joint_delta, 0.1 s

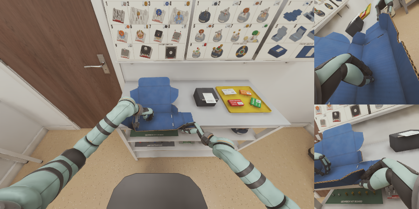R joints -5 40 -22 123 41 -33 78, 389 -144 22, 20 84 -51, 97 -24 0, 2, tips 12 32 105, 17 46 106, 3 46 105. L joints 33 23 -31 104 68 -89 20, 454 49 15, 0 0 -100, -58 81 -1, 3, tips 12 -32 105, 17 -47 106, 3 -47 105. Torso joints 284. Base. Head 0 45. Camera 113 -1 549, 65 0 -76, 0 -100 0

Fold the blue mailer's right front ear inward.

R575550469484566482497501t500500500i500500500m500500501 L493498497492491511489504t501503501i501499500m500500500 B500500500
